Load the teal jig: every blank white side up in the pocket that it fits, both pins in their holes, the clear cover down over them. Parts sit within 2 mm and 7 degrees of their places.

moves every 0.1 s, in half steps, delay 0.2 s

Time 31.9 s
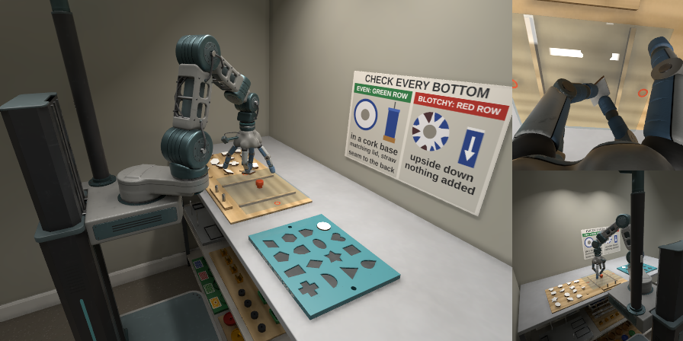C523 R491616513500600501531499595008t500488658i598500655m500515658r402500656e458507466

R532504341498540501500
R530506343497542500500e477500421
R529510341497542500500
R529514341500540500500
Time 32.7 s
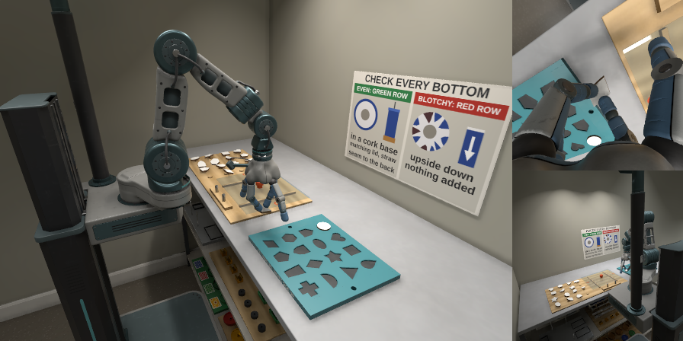C523 R504621446500600500580500561008t500488658i598500656m500515658r402500656e453506435

R516526421499522498500
R509518454499514498500
R504510479
R503502495499502498500
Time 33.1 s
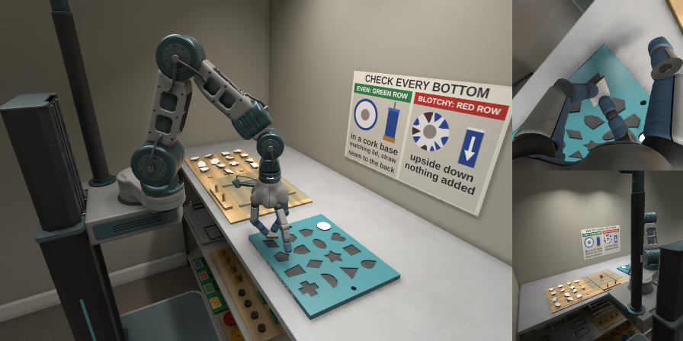C523 R508626428500600501589500545008t500488658i598500656m500515658r402500656e458509429

R502500499
hold
hold
R500512503498500501500
R500522503
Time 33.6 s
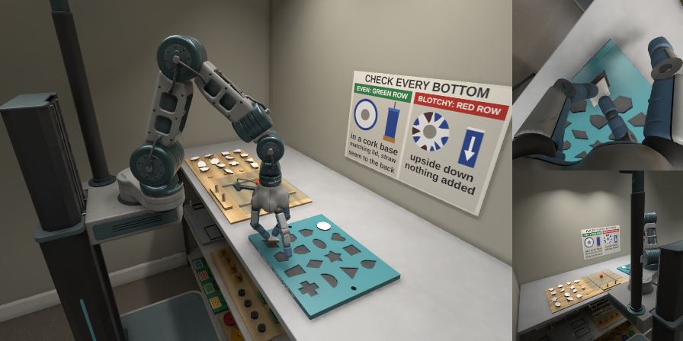C523 R508626427500600500590500545008t500488658i598500656m500515658r402500656e458509429

R501524502
R501516502
R500510500
R500508500
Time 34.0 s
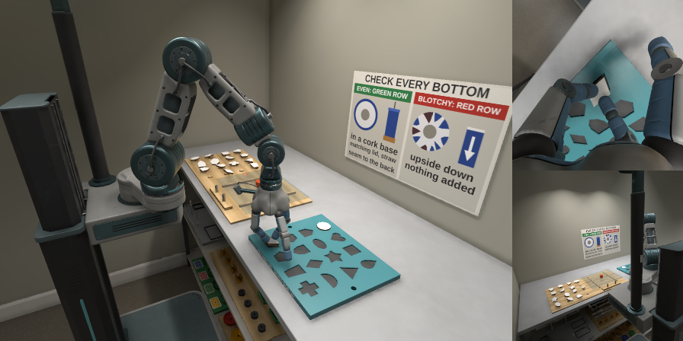C523 R508631427500600499590500545008t500488658i598500656m500515658r402500656e462510429

R500506500
R500504500
hold
hold
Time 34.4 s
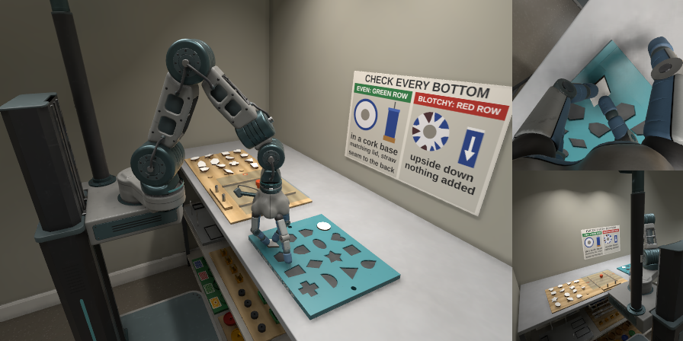C523 R508632427500600499590500545008t500488658i598500656m500515658r402500656e463511429

Rt500510495i502500499m500485492r498500499
Rt500504497i512500494m500492495r488500494
Rt500497499i518500489m500500498r481500489
Rt500494500i520500487m500503500r480500487
R500502500i516500488r486500490
Rm500503501r489500491
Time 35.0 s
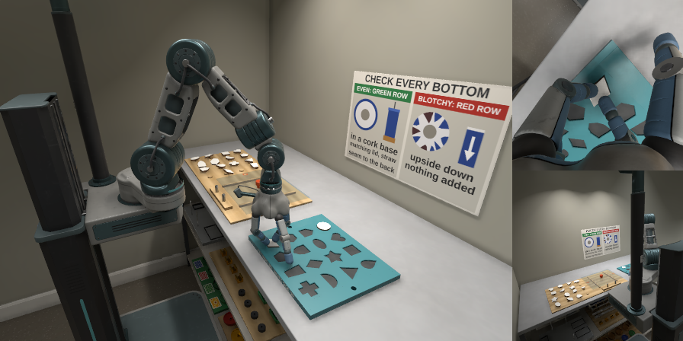C523 R508632428500600499590500545009t500487657i610500649m500515657r390500649e463511429

R498494501i506500495m500503501
R498486501m500503501
R496468514t500496500m500506500
R493444533
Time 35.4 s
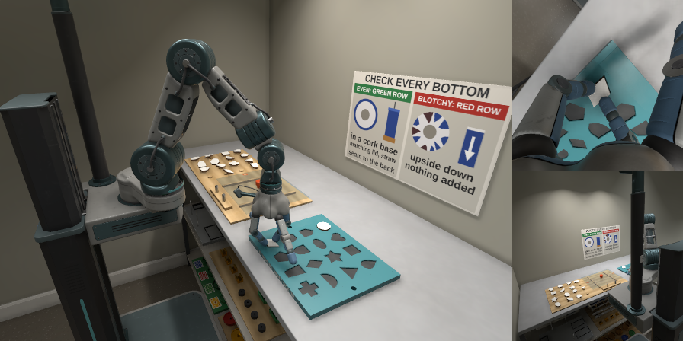C523 R508631428500600499590500545017t500482658i623500639m500517657r377500639e462510429

R485438571501498502500m500503500
R475448612
R467466642500496500500e464488542
R460478655e478492540
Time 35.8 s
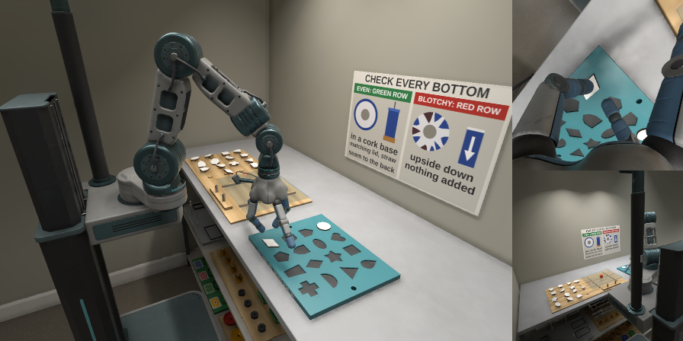C523 R505619442500600500589500545025t500478658i624500638m500522657r376500638e452506435

R456486656501496502500e494496541
R451492657501494502500e507500543
R449496657
R446498656501496502500
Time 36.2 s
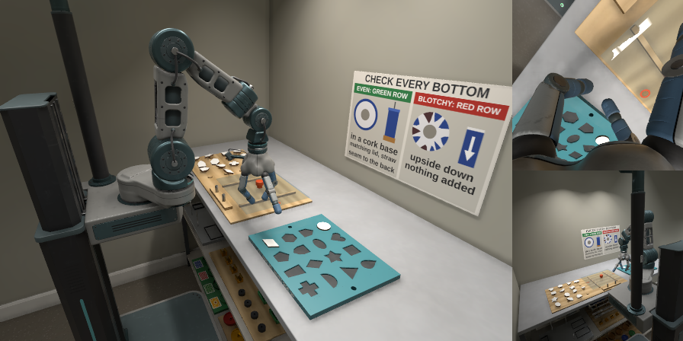C523 R497616470500600499588500547025t500478658i624500638m500522658r376500638e449505444

R446500656501494502500
R444502655
R443504653503496500500
R443506653503494500500
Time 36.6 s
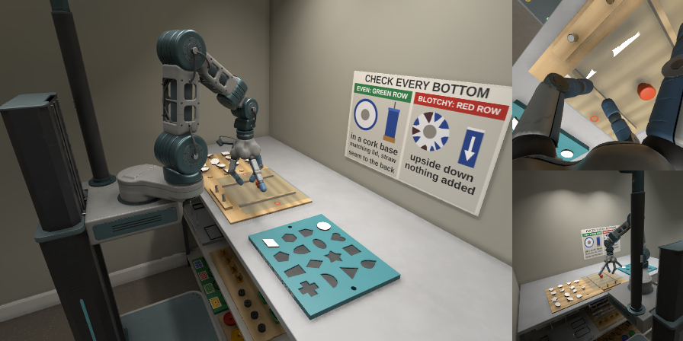C523 R484616506500600499586501551025t500478658i624500638m500522658r376500638e454505460

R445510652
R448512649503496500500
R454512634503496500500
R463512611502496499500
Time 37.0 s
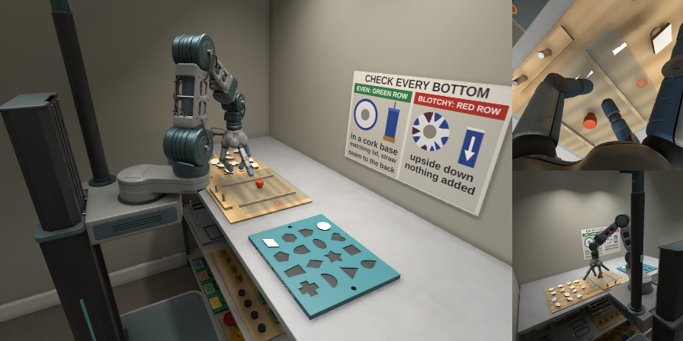C523 R472618538500600499585501553025t500478658i624500638m500522658r376500638e455508484

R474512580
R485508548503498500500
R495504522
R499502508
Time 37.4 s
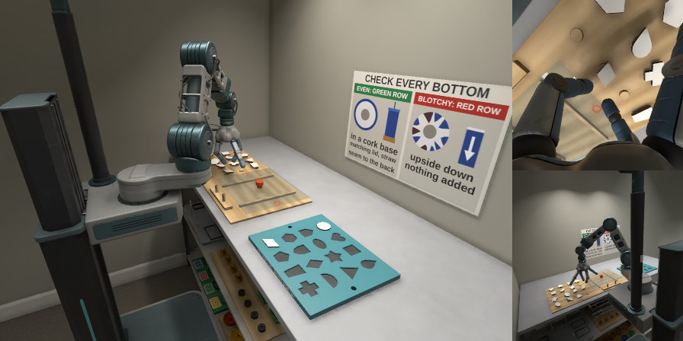C523 R466620556500600499584500555025t500478658i624500638m500522658r376500638e454512500

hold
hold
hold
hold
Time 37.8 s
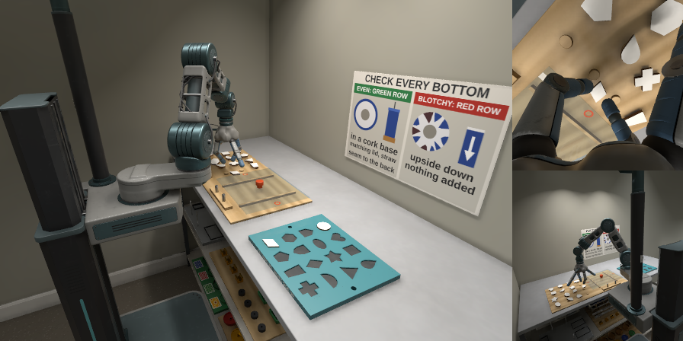C523 R465620558500600500584500555025t500478658i624500638m500522658r376500638e454512501

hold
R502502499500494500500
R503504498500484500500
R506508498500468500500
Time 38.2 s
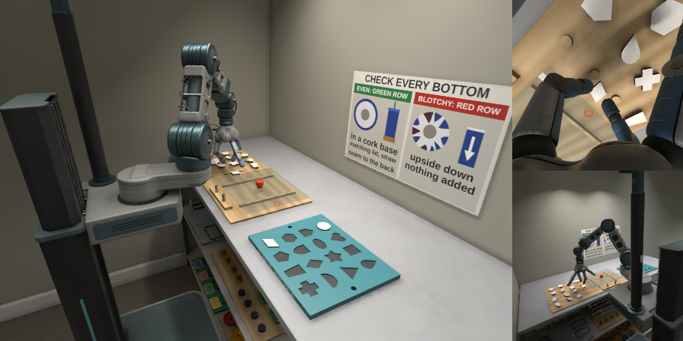C523 R465620558500600500583500555025t500478658i624500638m500522658r376500638e454512500

R510510500500452500500
R514512499500430500500
R517516496499412498500
R519518495499404498500
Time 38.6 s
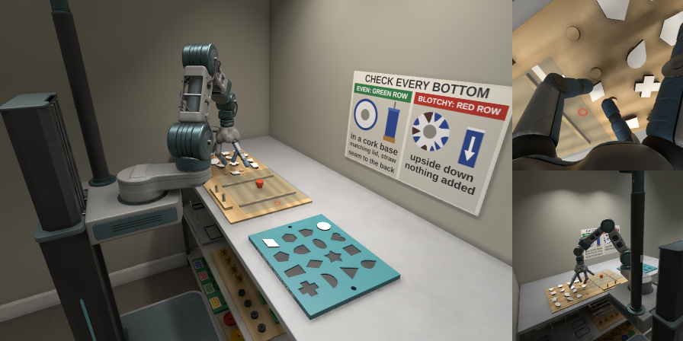C523 R467622557500600500558500581025t500478658i624500638m500522658r376500638e455513501

R520518497500404500500
R516518497500418500500
R513518497500438500500
R506520498500460500500
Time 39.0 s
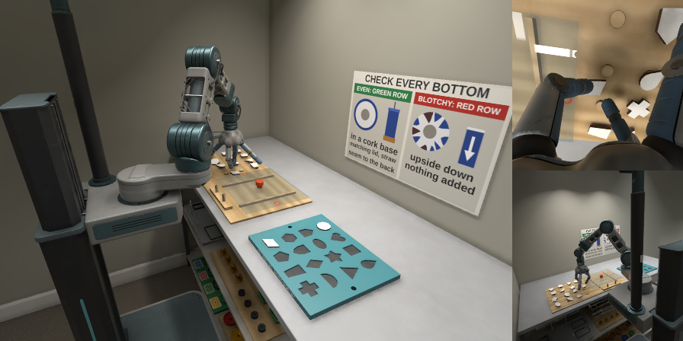C523 R471626557500600500496500600025t500478658i624500638m500522658r376500638e457516503

R504522499500478500500
R502520499
R500516500500498500500
R500510500
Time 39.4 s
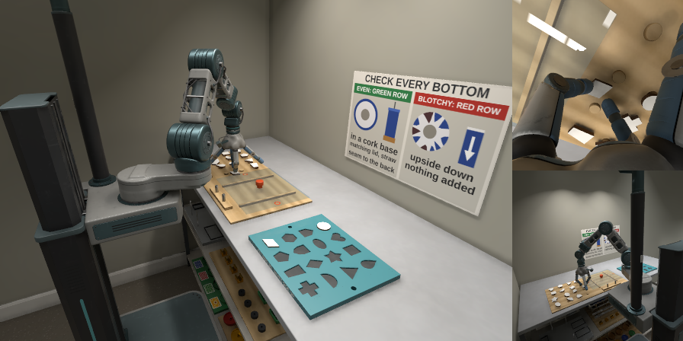C523 R472630556500600500476500597025t500478658i624500638m500522658r376500638e459517505

R500506500t500505500m500495500
hold
Rt500505500m500495500
Rt500506500m500495500
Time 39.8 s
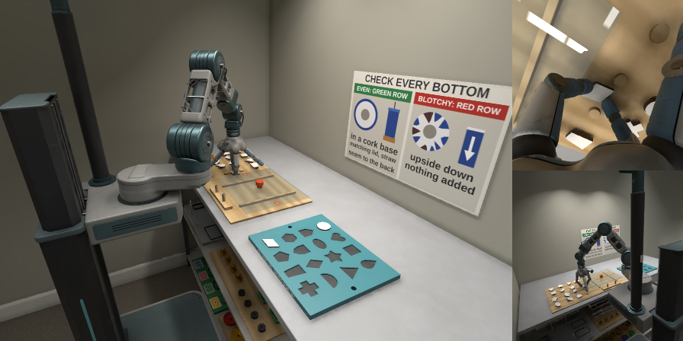C523 R472632556500600500476500597019t500481658i624500638m500519658r376500638e459518506

Rm500494500
Rt500506500m500494500
Rt500501500m500494500
Rt500505498i499500501m500494497r501500501
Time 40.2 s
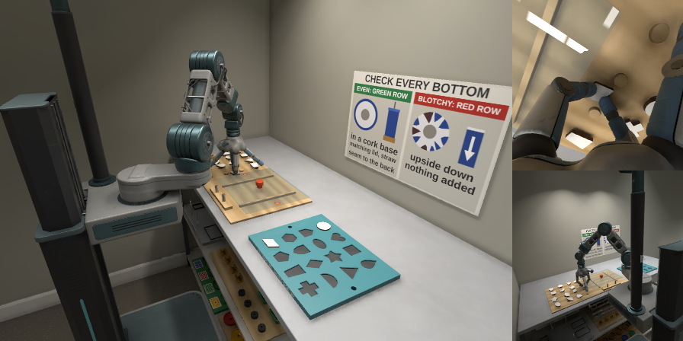C523 R472632556500600500476500597010t500486658i624500638m500515658r376500638e459518505

Rt500508495i495500504m500489493r503500503
Rt500512493i493500506m500484490r507500506
R500500500r507500506
R500488500i493500505r507500506
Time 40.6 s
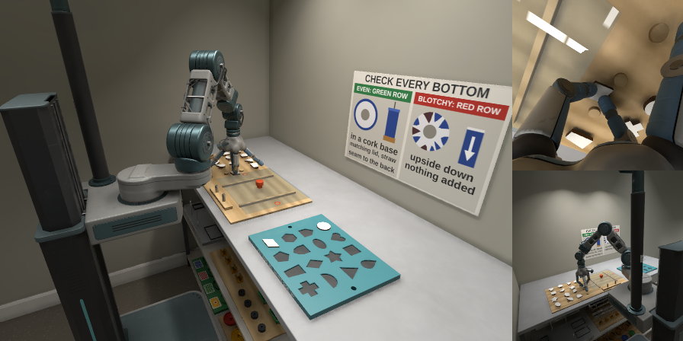C523 R472632556500600500476500597010t500486658i620500641m500515658r379500641e459518505

R500474500i493500505r507500505
R500464500i493500505r507500505e497492480
R500466500i493500505r507500505e497492480
R502478499i493500505r507500505e499496486
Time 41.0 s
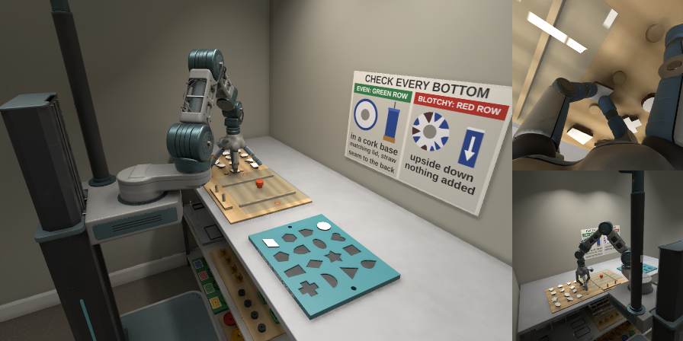C523 R472626557500600500476500597010t500486658i611500648m500515658r388500648e458516503

R500492500i493500504r507500504
Ri493500504r503500502
hold
Ri495500503r502500501
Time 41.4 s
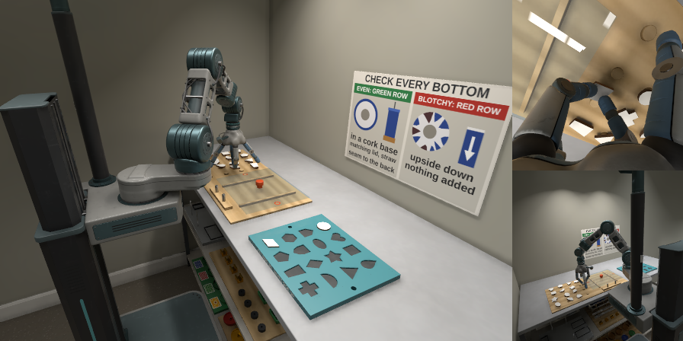C523 R472625556500600500476500597010t500486658i604500653m500515658r395500652e458516501

R502494499500502500500i496500502r501500500
R502486496500506500500
R508474481500514500500r502500501
R519464454500526500500i498500500r504500502
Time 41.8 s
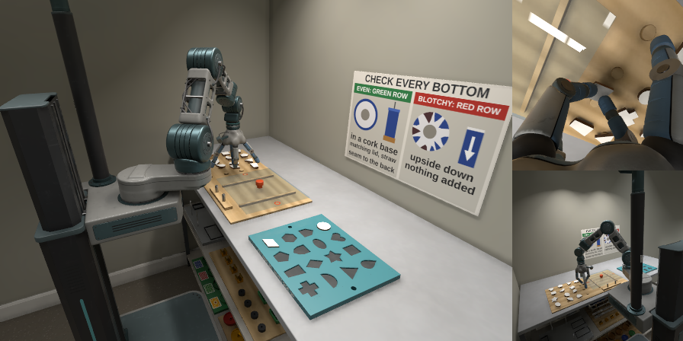C523 R473623556500600500478500597010t500486658i599500655m500515658r396500653e458515500

R534462421500540500500
R546472391500550500500
R553484371500556500500r503500501
R558492361500558500500
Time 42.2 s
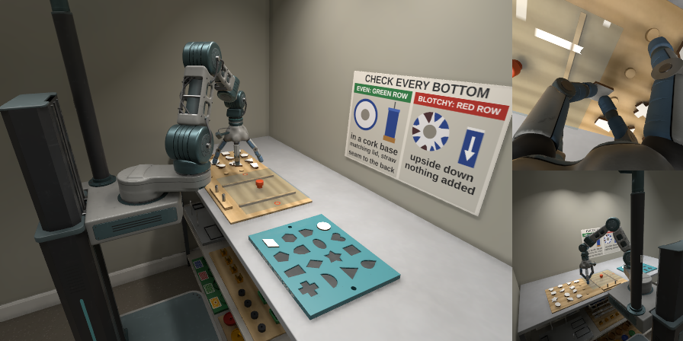C523 R481616538500600500509500600010t500486658i597500655m500515658r399500654e458510486

R561496359497558500500r503500501
R561498359497560500500
R560500360498560501500
R558500358500560500500
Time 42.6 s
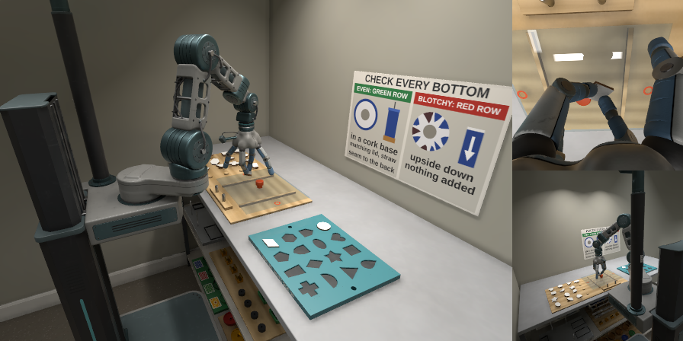C523 R492615512500600500546500589010t500486658i597500655m500515658r402500655e458507465

R558502358499558498500
R560502360497558500500
R560502360498560501500
R560504360500560500500e514506448
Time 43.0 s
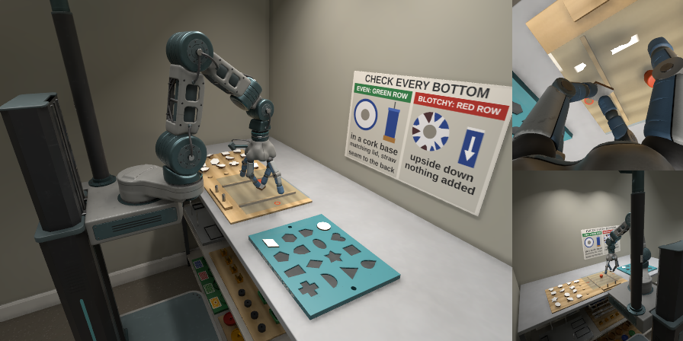C523 R506616478500600500582500557010t500486658i597500655m500515658r403500656e457506451

R560506360499558498500e520510448
R560508360499558498500
R560512360499560498500
R560516360499560498500
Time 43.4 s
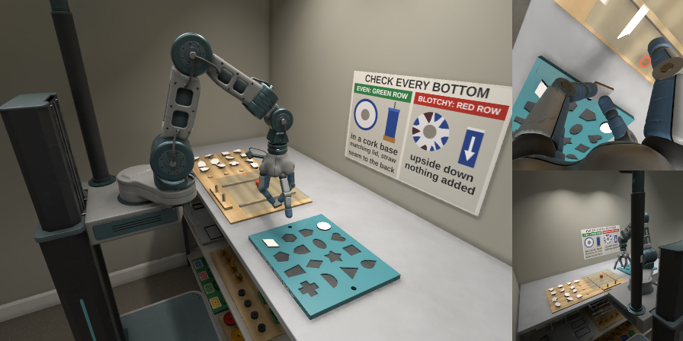C523 R517617452500600500598500522010t500486658i597500655m500515658r403500656e461508441

R558520361499558498500
R556524365499558498500
R551526382499552498500
R544526401499544498500
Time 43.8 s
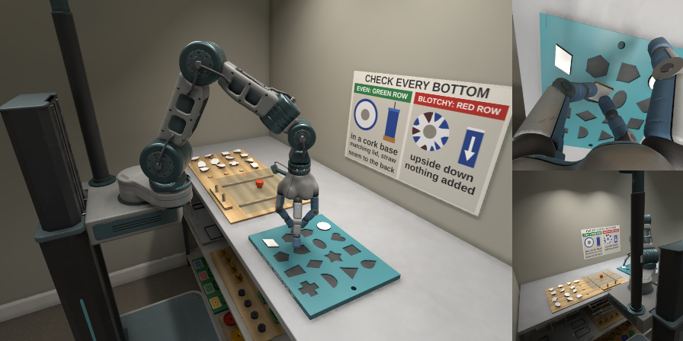C523 R531622420499600500597501474010t500486658i597500655m500515658r403500656e472513430

R532522431499532498500
R519516459499520498500
R510508484499510498500
R505504496
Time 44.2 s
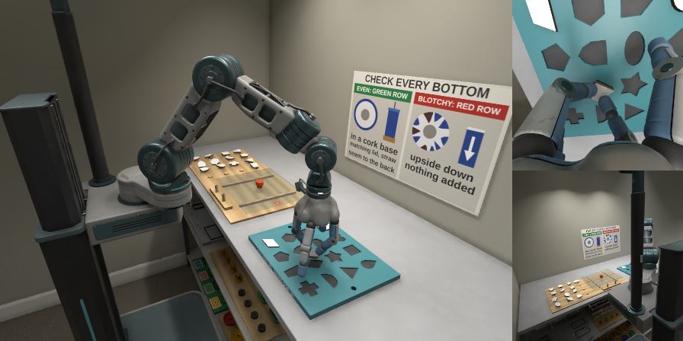C523 R537626406500600501589501454010t500486658i597500655m500515658r403500656e479520423

hold
hold
hold
hold
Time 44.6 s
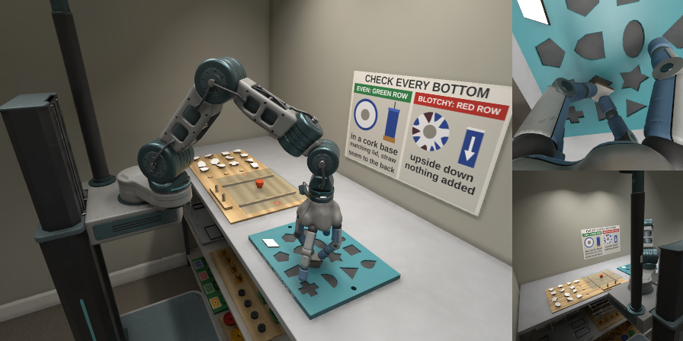C523 R537626406500600500589500454010t500486658i597500655m500515658r403500656e480520422

hold
R498512501
R498522501500502500500
R500524500
R500516500
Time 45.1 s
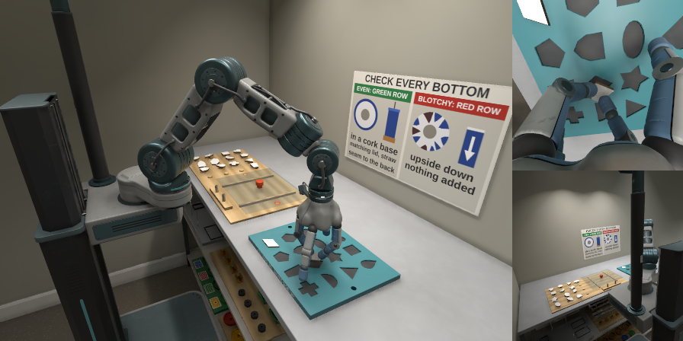C523 R537628407500600500589500454010t500486658i597500655m500515658r403500656e481521422

R500510500
R500508500
R500506500
R500504500
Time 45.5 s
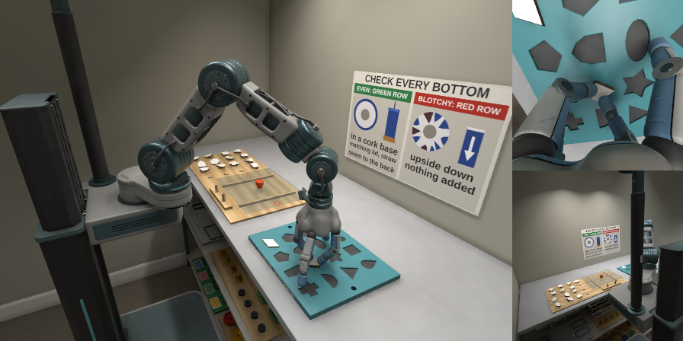C523 R537631406500600500588500453010t500486658i597500655m500515658r403500656e482522422

R500502500
hold
hold
Rt500510495i503500499m500485492r498500499
Rt500504497i513500493m500493495r488500494
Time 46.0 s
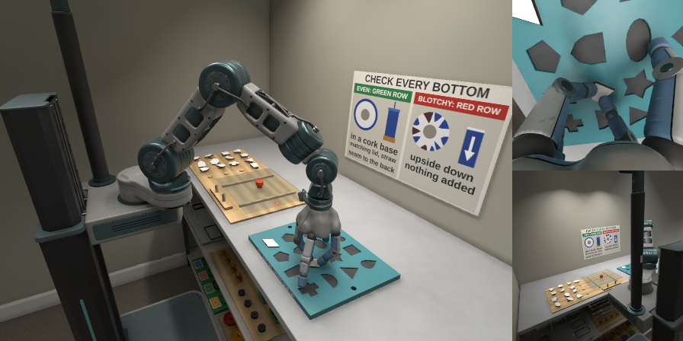C523 R537632406500600500588500453010t500486658i598500655m500515658r402500655e482522422

Rt500497499i522500487m500501498r480500488
Rt500495500i519500488m500504500r481500488
Rt500495500i513500490m500505500r486500490
Ri509500492m500504501r490500491
R500494500
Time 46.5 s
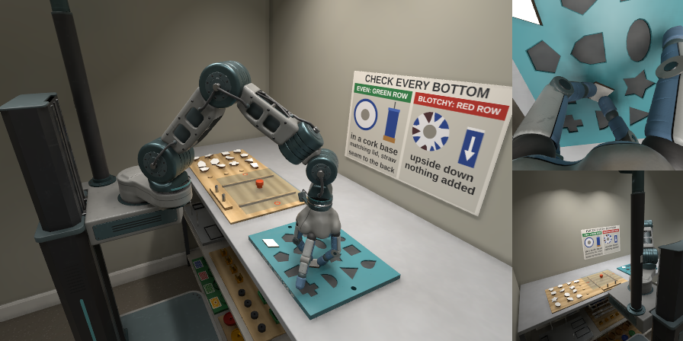C523 R537632406500600500588500453014t500483657i617500644m500516657r384500645e482522422

R498484501
R495468517500498500500t500488500m500512500
R490448539500494500500r500500501e468472521
R482442576498484501500r501500502e459464538
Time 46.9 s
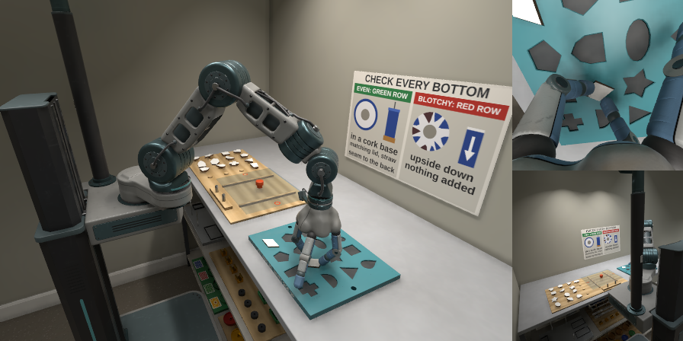C523 R537630407500600500588500453020t500480657i624500638m500519658r377500638e481520423

R472450612498470501500r500500501
R467466644500456500500r499500499
R464478657501444502500r499500499
R460486658501436502500
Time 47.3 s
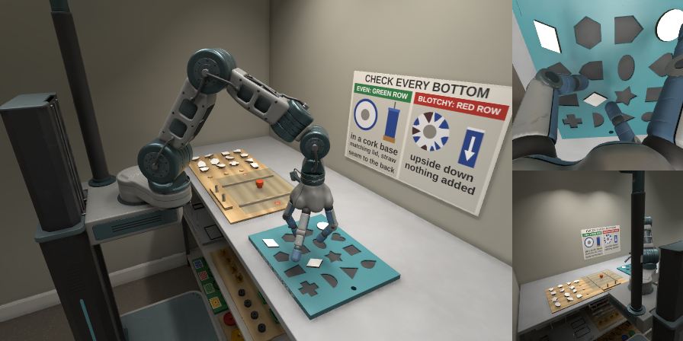C523 R531618429501600499596499472043t500469657i624500638m500531658r377500639e471512433

R461490659501432502500
R461494659501432502500
R461496659501432502500
R461498659501434502500
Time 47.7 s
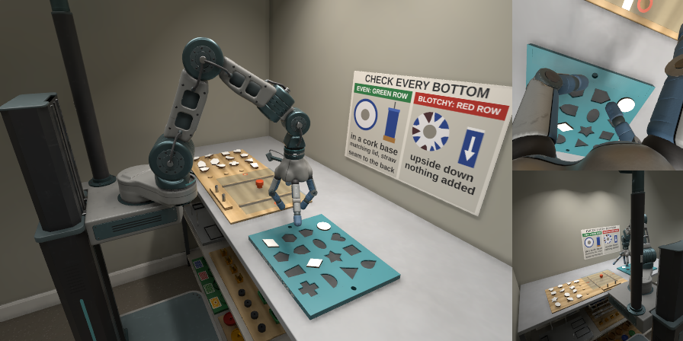C523 R524616459501600499599500514043t500469657i624500638m500531658r376500638e466509447

R461498659501434502500
R461500659500432500500e509508572
R461500659500432500500e511514578
R461502659501434502500
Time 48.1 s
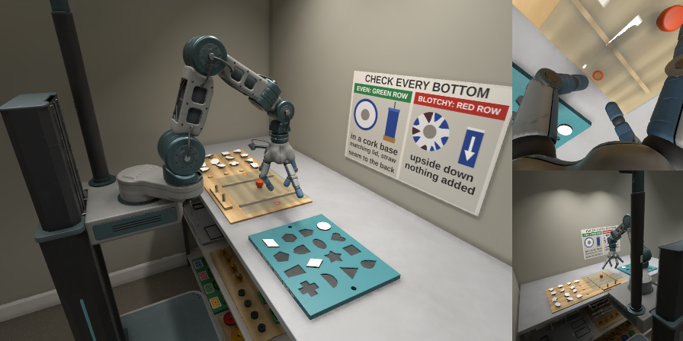C523 R515616492500600499581500559043t500469657i624500638m500531658r376500638e466509462

R462504661501434502500
R461506659500432500500
R460508658502432499500
R461508657503434500500
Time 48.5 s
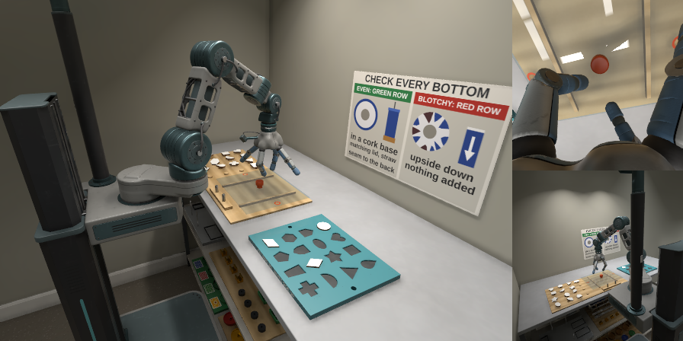C523 R507616526500600499542501591043t500469657i624500638m500531658r376500638e468513482

R464510654503436500500
R468512639502440499500
R472512615502450499500
R479510583502464499500
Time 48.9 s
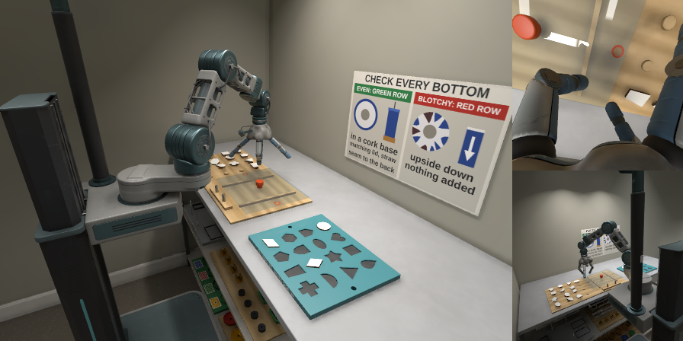C523 R499618559500600499495501600043t500469657i624500638m500531658r376500638e468521505

R488508548502478499500
R496504524502490499500
hold
hold
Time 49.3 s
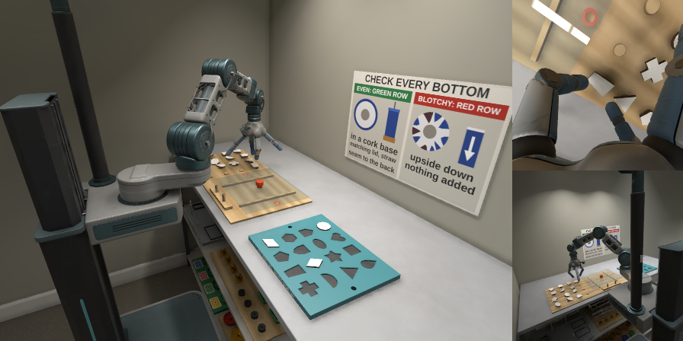C523 R495620574500600499472501596043t500469657i624500638m500531658r376500638e467525515

R500500497501500502500
hold
R500500500500500500500
hold
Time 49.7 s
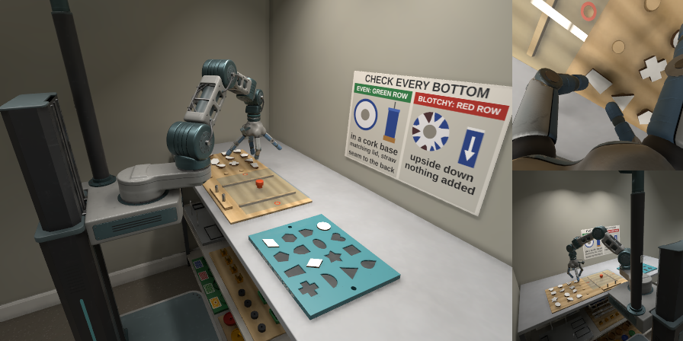C523 R494620574500600500471500596043t500469657i624500638m500531658r376500638e467525515

hold
R502516499
R502532499
R502540499e508520507
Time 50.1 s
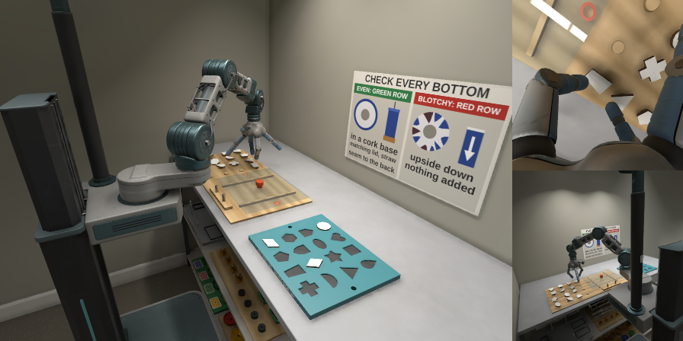C523 R494621575500600500471500596043t500469657i624500638m500531658r376500638e467526515

R499538498
R499528498
R500518500
R500510500
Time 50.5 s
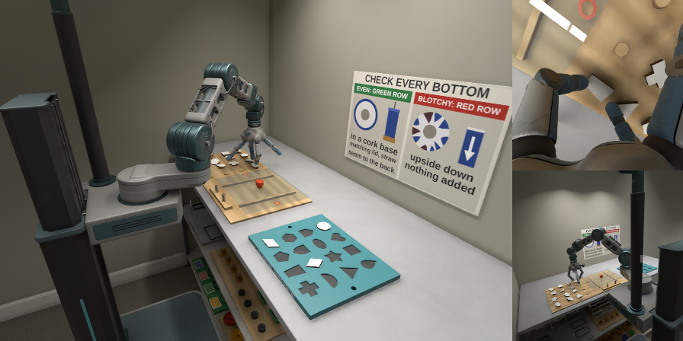C523 R495629574500600500471500596043t500469657i624500638m500531658r376500638e469529517

R500506500
hold
hold
Rt500504500m500495500
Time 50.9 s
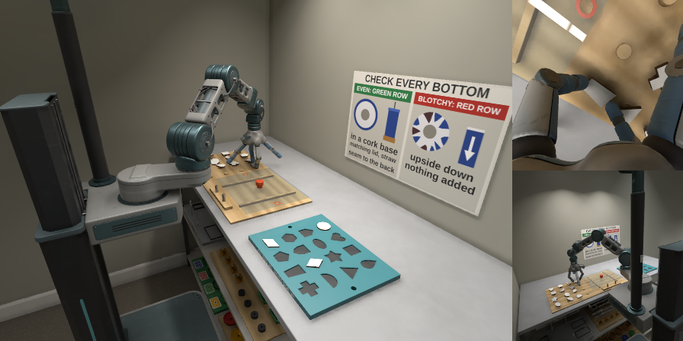C523 R495631574500600500471500596043t500469657i624500638m500531658r376500638e469530517

hold
Rt500504500m500495500
Rt500504500m500495500
Rt500504500m500495500
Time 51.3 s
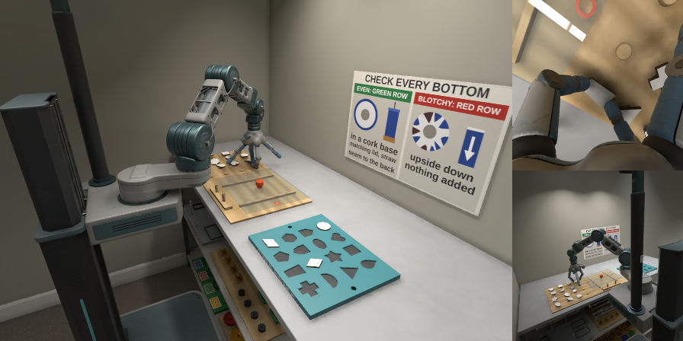C523 R494631574500600500471500596034t500473657i624500638m500526658r376500638e469530517

Rt500504500m500495500
Rt500504500m500495500
Rt500504500m500500499
Rt500503498i499500501m500494497r501500501
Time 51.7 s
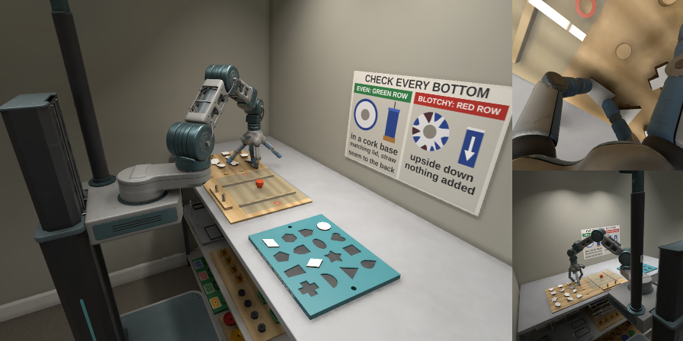C523 R494630575500600500471500596028t500476658i624500638m500523658r376500638e469530517

Rt500506496i496500504m500488494r505500504
R500500500t500509495i493500506m500482492r507500506
R500486500r507500506
R500472500i493500505m500483492r507500505
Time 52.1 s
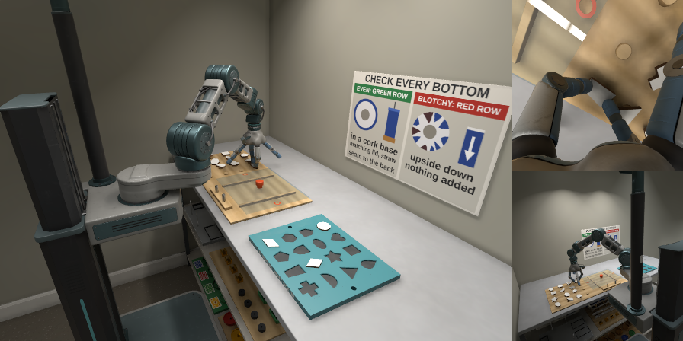C523 R494630574500600500471500596028t500477657i621500641m500523658r380500641e469530517

R500464500i493500505r507500505
R500466500i493500505r507500505
R500478500i493500505r507500505
Ri493500505r507500505
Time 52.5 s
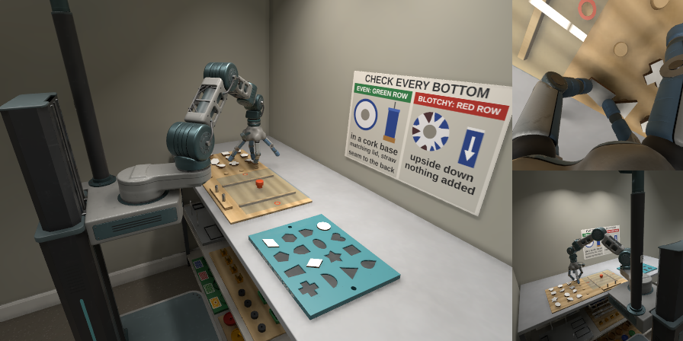C523 R494623574500600500471500596028t500477657i612500647m500523658r389500648e468527515

Ri493500504r507500504
Ri493500504r506500503
Ri492500504r504500502
R500494497i492500504r505500502
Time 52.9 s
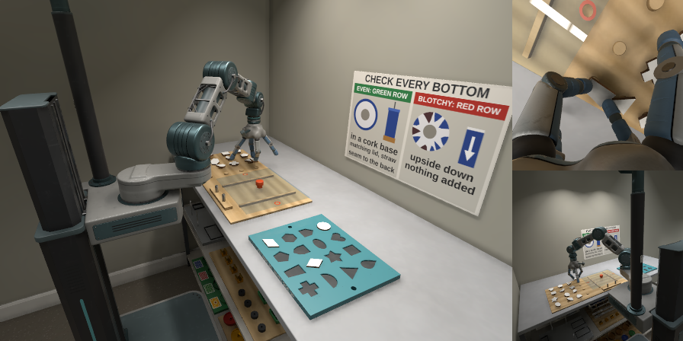C523 R494623574500600500471500596028t500477657i605500652m500523658r396500653e468527515

R502486493500504500500r505500503
R504476473500510500500
R509470441500516500500
R515470403500524500500
